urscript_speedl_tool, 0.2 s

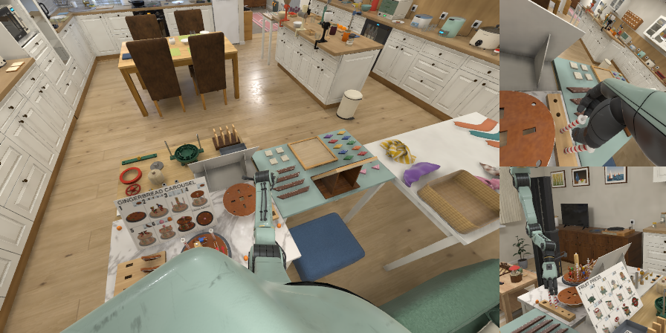R 93 894 604, 0 100 -1, 42 1 91, 34, tips 19 30 149, 30 83 150, 8 82 149, -14 48 80. Base. Head 54 50. Camera 1038, 0 77 64, 100 0 0

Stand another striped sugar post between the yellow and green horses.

speedl(in_tool([0.001, 0.004, 0.087, -0.01, 0.05, 0.04]), a=5)
rq_move(179)
set_thumb([0.000, 0.000, 0.000])
set_index([0.000, 0.000, 0.000])
set_middle([0.000, 0.000, 0.000])
set_ring([0.000, 0.000, 0.000])
set_base([0.000, 0.000, 0.00])
set_head([0.00, 0.00])
